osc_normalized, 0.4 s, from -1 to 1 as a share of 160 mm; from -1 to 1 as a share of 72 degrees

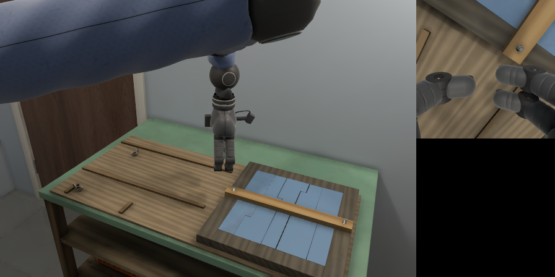R 773 -264 105, -1 -2 -100, -67 -74 2, 20, tips 0 -22 158, 15 20 160, -15 20 160. Base. Camera 133 -842 648, 63 62 -47, 71 -70 1

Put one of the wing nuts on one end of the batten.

[-0.123, 0.657, 0.001, -0.007, 0.003, 0.274, 0.74, 0.000, 0.000, 0.000, 0.000, 0.007, 0.002, 0.000, 0.008, 0.001, 0.000, 0.000, 0.000]
